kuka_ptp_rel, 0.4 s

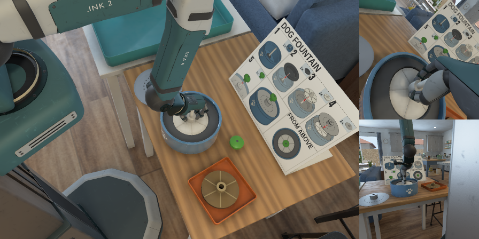R joints 19 81 116 -53 0, 434 -110 83, 0 0 -100, 95 -31 0, 22, tips 15 27 124, 21 64 125, 4 64 125. Torso joints 942. Base. Camera 55 -404 921, 36 32 -88, 71 -70 3

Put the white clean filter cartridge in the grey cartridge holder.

PTP_REL {A1 -0.01, A2 0.90, A3 -0.91, A4 0.03, A5 0.01}
GRIP(21.2)
SET_thumb({thumb_x -1.9, thumb_y -17.9, thumb_z 4.9})
SET_index({index_x 0.8, index_y 11.8, index_z 3.6})
SET_middle({middle_x -0.2, middle_y 6.6, middle_z 2.0})
